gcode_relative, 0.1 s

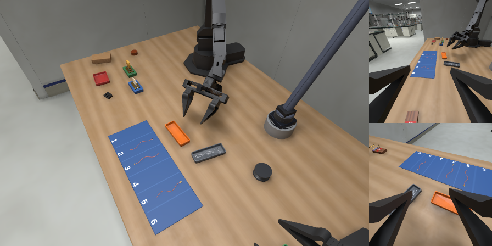R 301 -79 104, 63 46 -62, 60 -80 2, 60. L 335 327 214, 28 -92 -28, -96 -26 -11, 66. Camera 516 382 639, -25 -62 -74, -93 38 -1

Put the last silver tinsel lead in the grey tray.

M2
